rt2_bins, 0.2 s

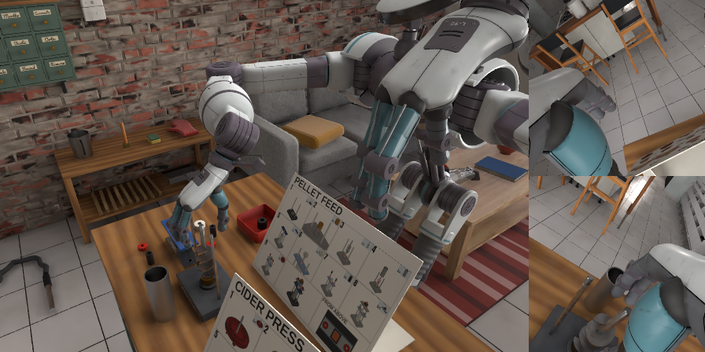R 771 43 203, 1 1 -100, 100 6 1, 74, tips 21 12 153, 34 106 154, 9 107 154. L 679 524 576, 0 0 -100, -98 -19 0, 119, tips 21 14 152, 30 -130 154, 6 -130 154. Base. Camera 989 773 793, -40 -76 -51, -87 48 -3

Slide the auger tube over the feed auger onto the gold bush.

0 128 128 128 128 128 128 97 128 128 128 128 128 128 128 128 128 128 128 128 128 128 128 0 128 128 128 128 128 128 128 128 128 128 128 128
